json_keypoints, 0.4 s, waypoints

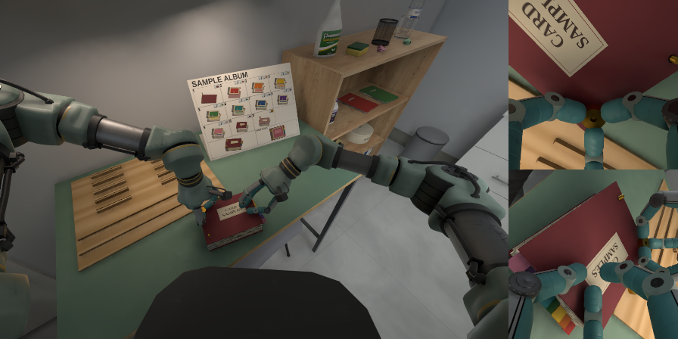R 428 43 64, -33 69 -64, 64 66 39, 16, tips 0 -15 146, 14 8 147, -14 8 147. L 410 173 48, 1 0 -100, -96 -27 -1, 16, tips 0 16 131, 14 -8 132, -14 -7 132. Base. Camera 105 5 560, 68 4 -73, 5 -100 0
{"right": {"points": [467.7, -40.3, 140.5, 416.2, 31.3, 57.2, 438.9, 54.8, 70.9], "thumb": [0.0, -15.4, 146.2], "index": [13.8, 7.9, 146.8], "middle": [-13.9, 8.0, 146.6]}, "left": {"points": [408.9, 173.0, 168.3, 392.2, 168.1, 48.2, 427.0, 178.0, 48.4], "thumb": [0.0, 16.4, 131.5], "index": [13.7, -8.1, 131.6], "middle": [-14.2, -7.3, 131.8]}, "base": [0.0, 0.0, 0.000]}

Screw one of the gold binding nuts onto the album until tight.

{"right": {"points": [466.9, -40.8, 135.5, 413.1, 27.9, 50.3, 440.9, 56.7, 67.0], "thumb": [0.0, -25.0, 149.9], "index": [14.0, 8.1, 146.9], "middle": [-15.8, 7.4, 146.8]}, "left": {"points": [409.3, 173.3, 168.6, 392.5, 182.6, 48.5, 427.1, 163.9, 48.7], "thumb": [0.0, 19.2, 131.8], "index": [15.8, -9.2, 131.7], "middle": [-16.0, -8.4, 132.3]}}
